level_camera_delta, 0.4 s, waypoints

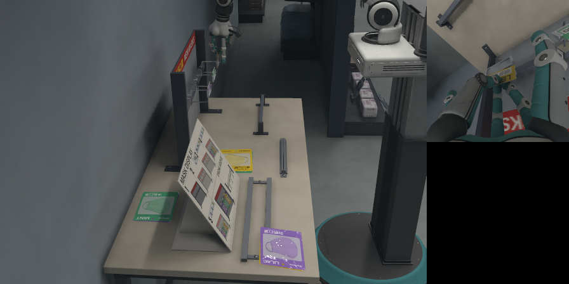R -11 703 2127, -15 98 14, -98 -17 7, 0, tips 0 -5 145, 90 -29 145, 6 8 147, -6 7 147, -96 -31 142. Base. Camera 1057, -2 48 88, 100 5 0

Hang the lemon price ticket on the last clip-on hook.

R497506501500500500499t499508495i500500500m491489491r506494495l500500500 B500500500
